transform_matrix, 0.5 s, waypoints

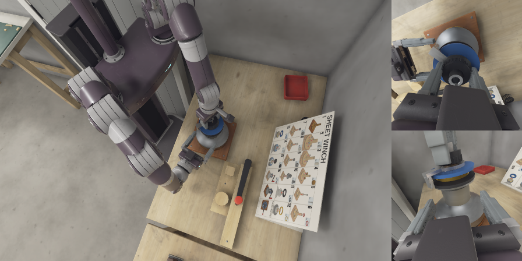R 394 -71 121, 2 100 -7, 100 -2 1, 94. L 391 -5 202, -1 0 -100, 27 96 0, 55. Base. Camera 619 -305 1033, -28 26 -92, 83 54 -11
right matrix: -0.008 1.000 0.025 0.394 0.071 -0.024 0.997 -0.071 0.997 0.010 -0.070 0.121; gripper: 0.094
left matrix: -0.961 0.275 -0.009 0.391 0.275 0.962 0.004 -0.005 0.009 0.001 -1.000 0.202; gripper: 0.055
base: 0.000 0.000 0.000

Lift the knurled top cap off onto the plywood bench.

right matrix: -0.002 1.000 0.030 0.394 0.082 -0.030 0.996 -0.071 0.997 0.005 -0.082 0.121
left matrix: -0.999 -0.042 -0.006 0.392 -0.042 0.999 0.000 -0.004 0.006 0.001 -1.000 0.202; gripper: 0.044
base: 0.000 0.000 -0.001
